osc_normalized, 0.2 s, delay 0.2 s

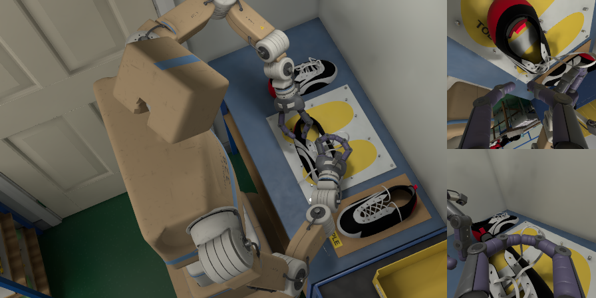R 464 38 127, 56 81 -19, 77 -59 -26, 0, tips 0 -7 131, 0 5 131. L 363 92 123, 0 -55 -83, 79 -52 34, 20, tips 0 18 146, 0 -18 146. Base. Camera 51 -580 1660, 5 43 -90, 92 -37 -12

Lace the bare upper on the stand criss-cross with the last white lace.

[-0.014, 0.007, -0.020, 0.000, 0.000, 0.000, 1.00, 0.000, 0.000, 0.000, 0.000, 0.000, 0.000, 0.000, 0.000, 0.000, 0.000, 0.000, 0.000, 0.69, 0.000, 0.000, 0.000, 0.000, 0.000, 0.000, 0.000, 0.000, 0.000]
